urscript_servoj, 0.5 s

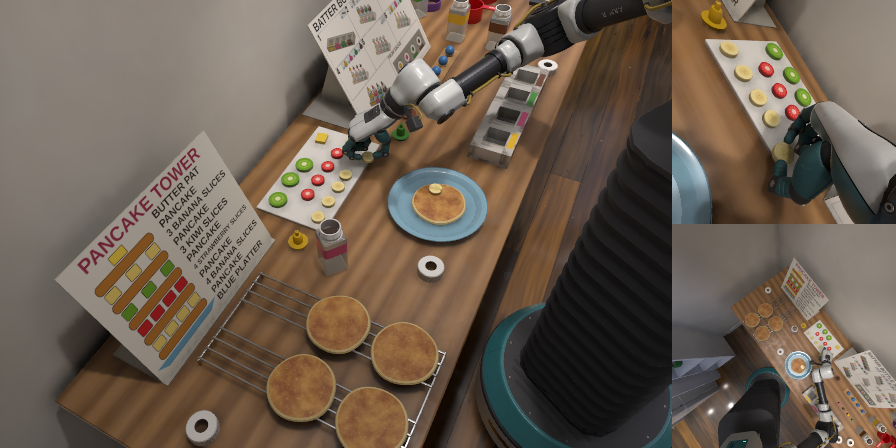R joints -12 51 94 26 -50 42, 398 -545 894, 0 0 -100, 88 -48 0, 13, tips 17 26 107, 17 65 108, 6 44 73, -10 40 65, -22 39 59. Torso joints 455. Base. Camera 902 198 1760, -31 -55 -77, -85 53 -4
servoj([-0.2100, 0.8892, 1.6322, 0.4526, -0.8724, 0.7315])
rq_move(221)
set_thumb([0.017, 0.026, 0.107])
set_index([0.017, 0.065, 0.108])
set_middle([0.006, 0.044, 0.073])
set_ring([-0.010, 0.040, 0.065])
set_little([-0.022, 0.039, 0.059])
set_torso([0.455])
set_base([0.000, 0.000, 0.0000])

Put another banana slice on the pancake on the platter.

servoj([-0.4677, 0.8067, 2.0565, 0.1829, -1.0374, 0.9663])
rq_move(225)
set_thumb([0.017, 0.027, 0.106])
set_index([0.018, 0.063, 0.107])
set_ring([-0.010, 0.041, 0.064])
set_little([-0.021, 0.039, 0.059])
set_base([0.000, 0.000, -0.0001])
